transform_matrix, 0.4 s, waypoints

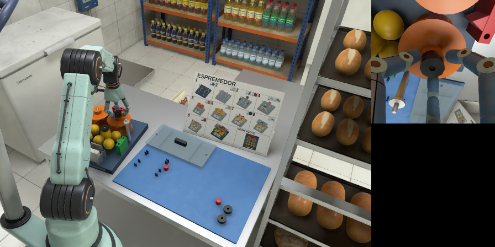R 471 266 147, 0 0 -100, 97 -25 0, 39, tips 0 -28 147, 24 14 147, -24 14 146. Base. Camera -308 -531 1022, 65 37 -66, 50 -87 1
matrix: 0.247 0.969 0.002 0.471 0.969 -0.247 0.002 0.266 0.002 0.002 -1.000 0.147; gripper: 0.039; thumb: 0.000 -0.028 0.147; index: 0.024 0.014 0.147; middle: -0.024 0.014 0.146
base: 0.000 0.000 0.000

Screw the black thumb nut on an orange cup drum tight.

matrix: -0.602 0.799 0.001 0.470 0.799 0.602 0.004 0.267 0.003 0.003 -1.000 0.147; index: 0.023 0.014 0.146; middle: -0.024 0.013 0.146
